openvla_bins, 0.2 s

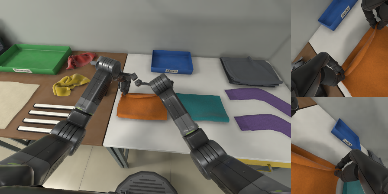R 90 -20 744, 11 58 81, 23 -80 55, 0, tips 15 37 125, 20 51 126, 9 52 127, -13 47 122, -28 49 109. L -110 -30 753, -9 76 64, -37 57 -73, 0, tips 15 -34 125, 21 -49 125, 5 -49 124, -13 -47 121, -28 -49 109. Base. Head 4 52. Camera 1438, 0 -61 -79

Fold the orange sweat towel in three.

129 129 137 120 128 130 0 128 128 128 128 128 128 128 128 128 128 128 128 128 128 128 128 128 138 123 127 129 0 128 128 128 128 128 128 128 128 128 128 128 128 128 128 128 128 128 128 128 128
